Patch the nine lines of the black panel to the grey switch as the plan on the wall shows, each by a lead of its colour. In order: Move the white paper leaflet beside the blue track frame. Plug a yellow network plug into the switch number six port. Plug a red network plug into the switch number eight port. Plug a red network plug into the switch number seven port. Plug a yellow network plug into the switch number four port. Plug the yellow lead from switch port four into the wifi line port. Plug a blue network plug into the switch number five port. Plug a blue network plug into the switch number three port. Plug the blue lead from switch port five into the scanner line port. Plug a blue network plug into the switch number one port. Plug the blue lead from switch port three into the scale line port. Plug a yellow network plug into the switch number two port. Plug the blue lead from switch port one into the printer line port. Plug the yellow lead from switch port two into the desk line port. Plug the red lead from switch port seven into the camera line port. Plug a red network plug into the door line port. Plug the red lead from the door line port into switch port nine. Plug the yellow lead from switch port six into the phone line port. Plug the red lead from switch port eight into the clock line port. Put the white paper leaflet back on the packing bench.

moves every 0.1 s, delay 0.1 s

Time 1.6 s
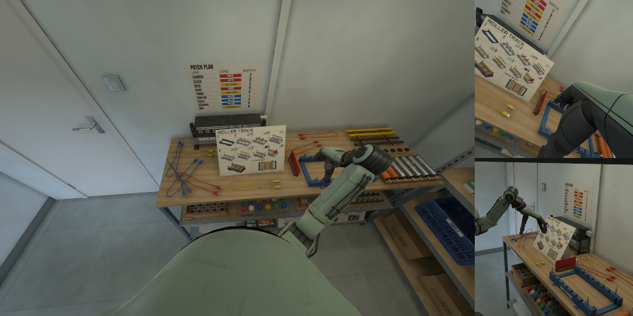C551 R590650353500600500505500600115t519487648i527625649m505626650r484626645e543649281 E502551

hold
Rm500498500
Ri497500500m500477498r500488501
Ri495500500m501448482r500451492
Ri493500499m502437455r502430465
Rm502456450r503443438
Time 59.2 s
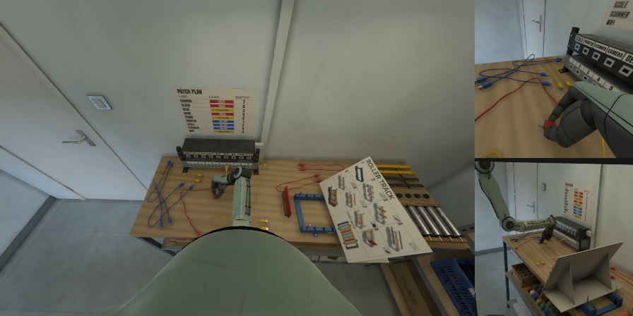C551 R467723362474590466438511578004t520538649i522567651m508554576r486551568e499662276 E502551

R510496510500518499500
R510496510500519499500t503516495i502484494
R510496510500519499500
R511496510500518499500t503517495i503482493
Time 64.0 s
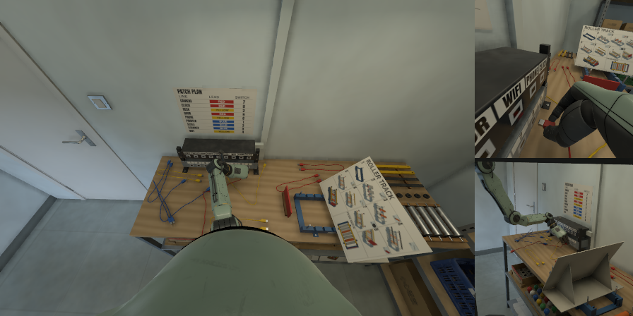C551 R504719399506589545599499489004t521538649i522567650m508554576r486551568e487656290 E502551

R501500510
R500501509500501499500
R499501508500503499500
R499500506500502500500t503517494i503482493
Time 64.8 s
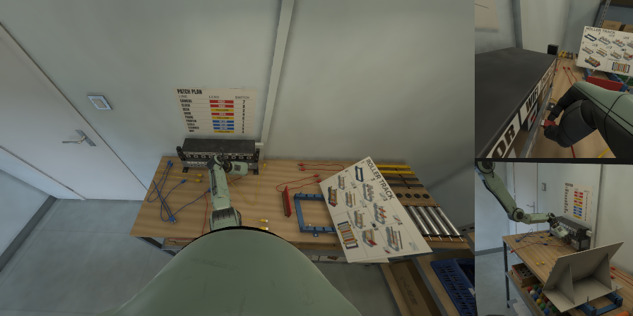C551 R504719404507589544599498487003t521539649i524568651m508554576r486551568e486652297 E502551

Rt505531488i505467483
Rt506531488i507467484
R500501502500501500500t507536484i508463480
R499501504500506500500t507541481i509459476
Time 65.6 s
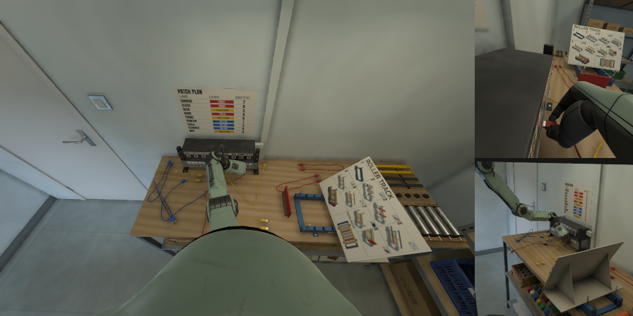C551 R504719406515589542596498471001t516542648i522569651m508554576r486551568e484645307 E502551

R498501511500508500500t509540481i509456475
R499501509500505500500
hold
hold
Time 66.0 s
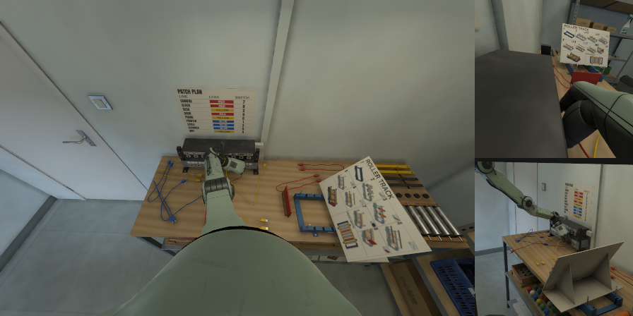C551 R504719408520589540592498460000t510545646i522570651m508554576r486551568e480633318 E502551

hold
R500501503t511528489i506465483
R500500500t504510497i502487496
Rt500500499i500501500
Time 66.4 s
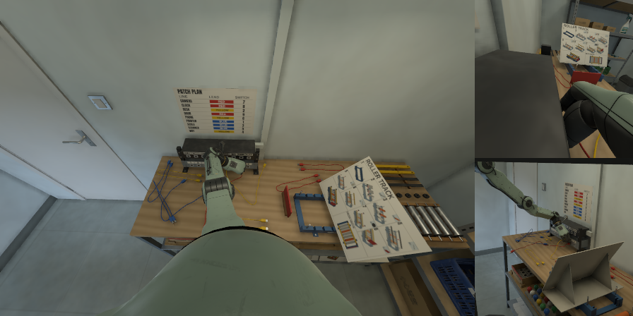C551 R504719407519590540592498460000t510545646i522570651m508554576r486551568e480633318 E502551

R500501500t500500499
R500501499t500499500i499500500
R500500497i500500499
R499501489t501498500i500502499
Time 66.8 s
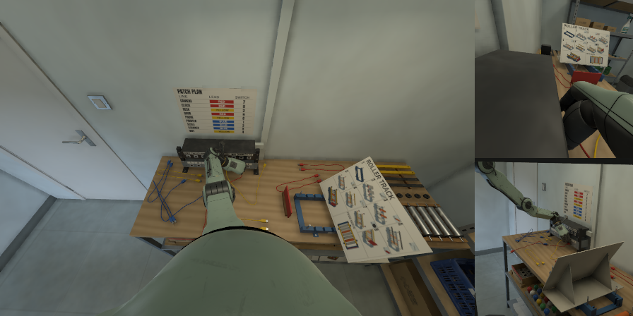C551 R504719406519589540592498461002t509543646i522573652m508554576r486551568e481635315 E502551

R498502482t503495501i499506499m500498503r500499503
R498502481t507493502i499505499m500499504r500498507
R498501486t507496502i499502499m500499509r500497508
R499501492t506499502i500499500m499501506r500499507
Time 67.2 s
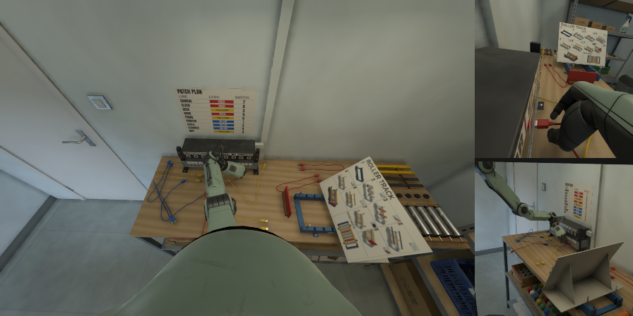C551 R503720400519589540592498461009t515537647i521577650m508553579r487550573e482644307 E502551

R500501498t503501501i500498500m500500504r500499505
Rm500500503r500500503
Rt501501500m500499505r500500502
Rt501505500i500496500
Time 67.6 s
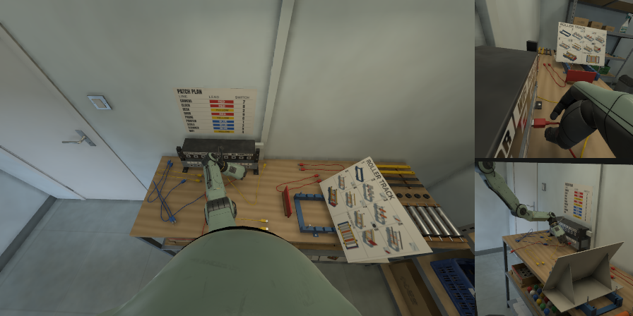C551 R503720398519589540592498461008t519537649i521576650m508553586r487548579e482646304 E502551

hold
Rt500504500i500495500
Rt500504500i501495500
Rt500504500i501495500
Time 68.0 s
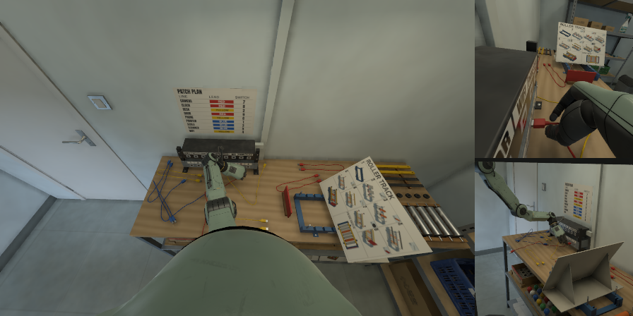C551 R503720398519589540592498461001t519542649i521571650m508552589r487548580e482646304 E502551

Rt500504500i501495500
Rt500504500i500495500
Rt500504500i500495500
Rt500499500i501494499
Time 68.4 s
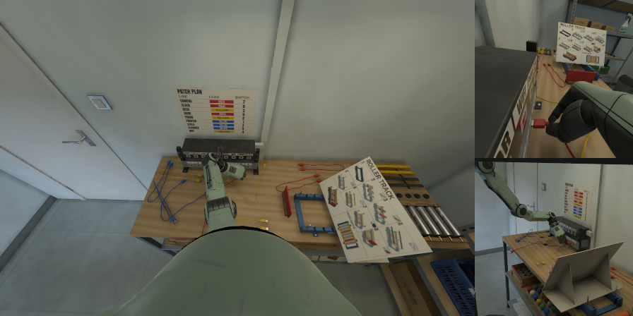C551 R503720398519589540592498461000t519546649i522567651m508552589r487548580e482646304 E502551

hold
Rt501509497i502491497m500500499r500500499
R500501502m500500498r500500498
R499500508m500500497r500500497
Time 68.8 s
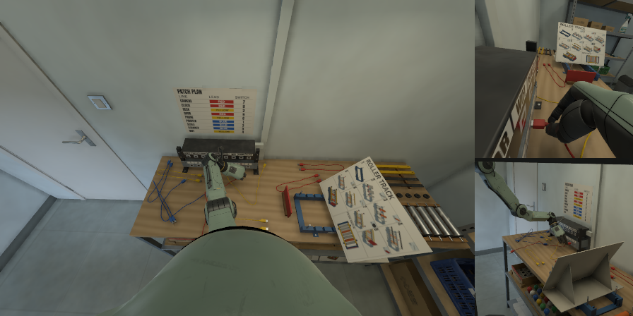C551 R503720398519589540592498461000t520546649i523564651m508552589r487549579e482646304 E502551

R499499514
R498499517
R498501516t504506499i501490497
R498500514
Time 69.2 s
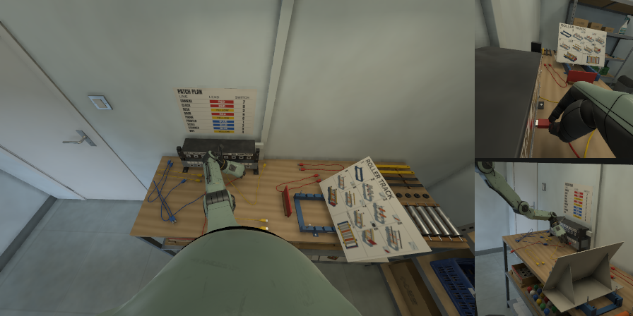C551 R503720402520590539592497460000t514550647i522568652m508552586r487548577e481641310 E502551

R499500514
R499501514t506505499i502485496m500500499r500500499
Rt507505499i503483495
R499501513502498501500t507506498i503481494m500500498r500501499
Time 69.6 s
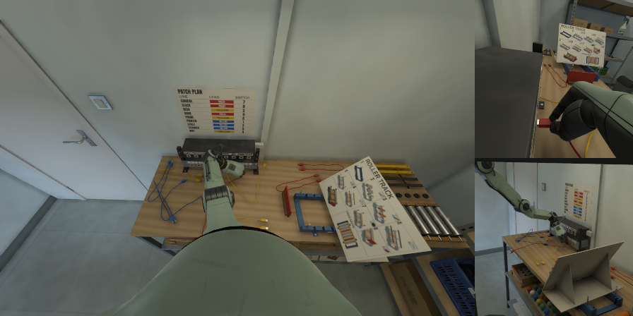C551 R502720403520590539591497460000t513553647i521570652m508552586r487549576e480639314 E502551

Rt507507498i503480494r500501499
Rt507508497i503479493
Rt507509497i504478493r500500499
R499501512t507510497i504477493m500500499
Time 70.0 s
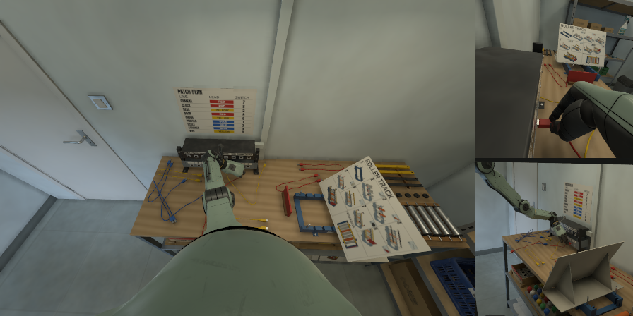C551 R502720403520590539592497460000t513553646i521570652m508552584r487549575e480639313 E502551

R501502505t507511497i504476492r500500499
R502502499
R500502502t506508498i503484495
R498503508t505506499i502490497
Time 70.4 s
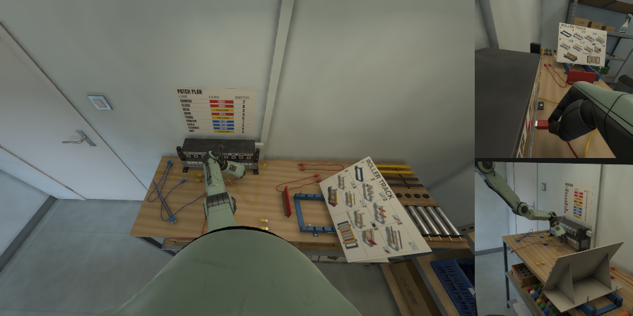C551 R503719401519589540592498460000t515550648i522563650m508552583r487549574e481643308 E502551

R496502514m500500501r500500501
R496502518
R497502519
R498502519
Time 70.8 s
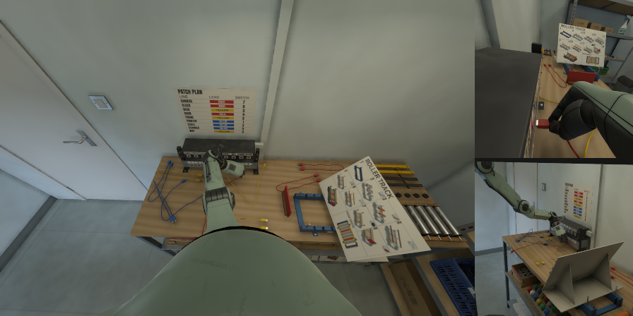C551 R503719403520590539592497460000t514552648i522566651m508552584r487549575e480640313 E502551

R498501518
R498500518
R497502516t506504499m500500501r500499501
R496503515
